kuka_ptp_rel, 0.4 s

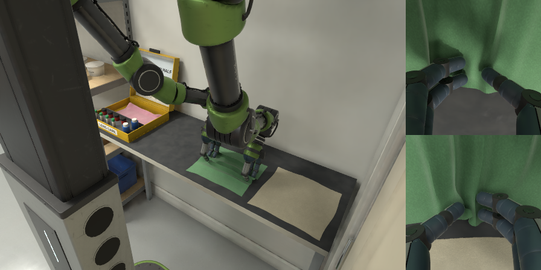R joints -7 17 57 5 -113 7, 471 -168 17, 0 0 -100, 100 0 0, 15, tips 0 -19 145, 12 13 147, -12 12 146. L joints -23 27 42 15 -105 22, 477 23 17, 0 0 -100, -100 0 0, 17, tips 0 19 145, 12 -18 147, -12 -14 147. Torso joints 779. Base. Camera -290 -486 718, 68 49 -54, 59 -81 2

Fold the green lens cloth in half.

R: PTP_REL {A1 -0.01, A2 -0.16, A3 0.29, A4 0.01, A5 -0.09, A6 0.02}
R: GRIP(10.0)
R: SET_index({index_x 0.0, index_y 2.3, index_z -0.6})
R: SET_middle({middle_x 0.0, middle_y -4.4, middle_z 0.1})
L: PTP_REL {A1 -0.03, A2 -0.19, A3 0.38, A4 0.01, A5 -0.14, A6 0.07}
L: GRIP(14.9)
L: SET_thumb({thumb_x 0.0, thumb_y -1.5, thumb_z -0.6})
L: SET_index({index_x 0.0, index_y 1.7, index_z -0.6})
L: SET_middle({middle_x 0.0, middle_y 2.6, middle_z 0.1})
